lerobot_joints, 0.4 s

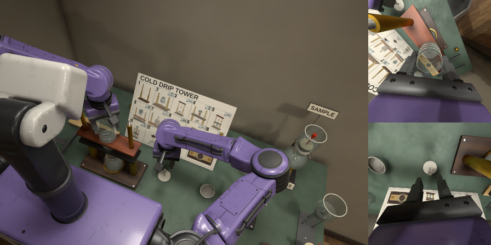R joints 99 31 65 114 -68 -81 89, 407 -69 810, 0 0 -100, -27 96 -1, 36. L joints 160 29 36 130 -23 -68 120, 363 138 986, 0 0 -100, -72 70 0, 59. Torso joints 698. Base. Camera -60 -224 1729, 59 14 -79, 37 -92 11
{"right_j1.pos": 99.0, "right_j2.pos": 30.7, "right_j3.pos": 65.2, "right_j4.pos": 113.7, "right_j5.pos": -67.8, "right_j6.pos": -81.3, "right_j7.pos": 89.1, "right_grip.pos": 38, "left_j1.pos": 160.4, "left_j2.pos": 29.4, "left_j3.pos": 35.8, "left_j4.pos": 129.6, "left_j5.pos": -23.3, "left_j6.pos": -68.5, "left_j7.pos": 120.4, "left_grip.pos": 63, "t1.pos": 697.9, "forward.pos": 0.0, "left.pos": 0.0, "turn_left.pos": 0.0}

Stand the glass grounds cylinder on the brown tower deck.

{"right_j1.pos": 99.1, "right_j2.pos": 30.8, "right_j3.pos": 65.2, "right_j4.pos": 113.8, "right_j5.pos": -67.7, "right_j6.pos": -81.4, "right_j7.pos": 89.1, "right_grip.pos": 38, "left_j1.pos": 158.6, "left_j2.pos": 29.7, "left_j3.pos": 36.0, "left_j4.pos": 130.1, "left_j5.pos": -25.8, "left_j6.pos": -67.3, "left_j7.pos": 121.5, "left_grip.pos": 51, "t1.pos": 697.3, "forward.pos": 0.2, "left.pos": 0.0, "turn_left.pos": 0.0}
